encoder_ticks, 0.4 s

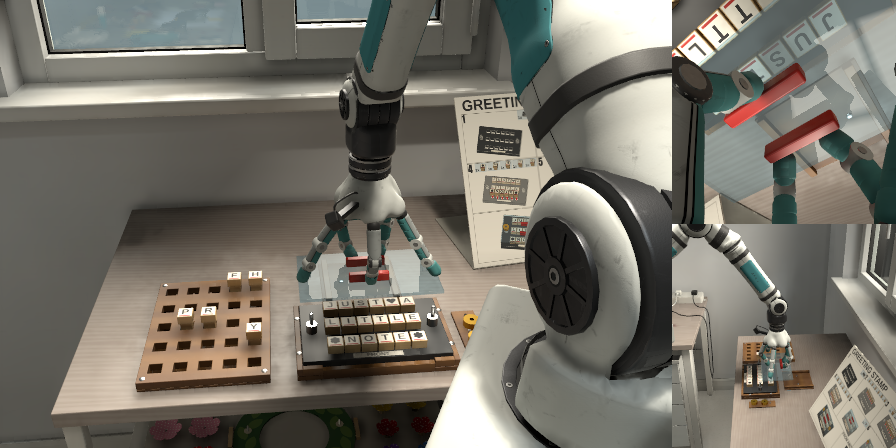R joints 51 41 104 0 35 10, 391 -410 829, 0 0 -100, 48 -87 0, 54, tips 0 -35 146, 99 -32 140, 20 28 146, -20 28 146, -96 -31 142. Torso joints 682. Base. Camera 100 367 1350, 35 -80 -48, -92 -40 -1
2629,2514,3231,2048,2444,2161,54,0,-35,146,99,-32,140,20,28,146,-20,28,146,-96,-31,142,682,0,0,2048

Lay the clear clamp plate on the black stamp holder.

2615,2454,3362,2049,2378,2175,39,0,-28,144,89,-29,145,17,23,144,-17,22,144,-100,-33,139,682,0,0,2048
